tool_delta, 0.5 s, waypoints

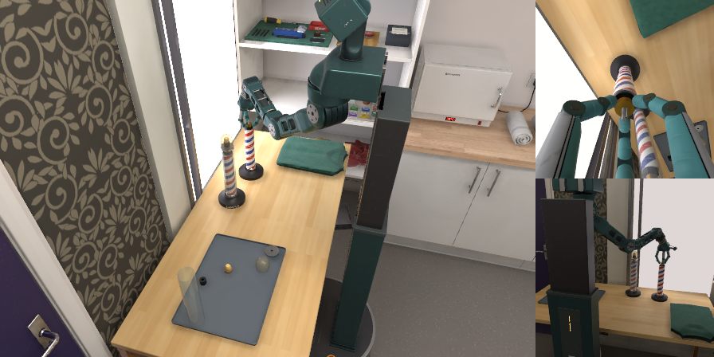R -100 966 1580, 0 100 1, 33 1 -94, 28, tips 0 -22 152, 19 11 152, -20 11 152. Base. Camera 1271, -1 64 77, 100 1 0

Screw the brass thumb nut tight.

R500501501499500558482t500507497i491495496m509495496 B500500500
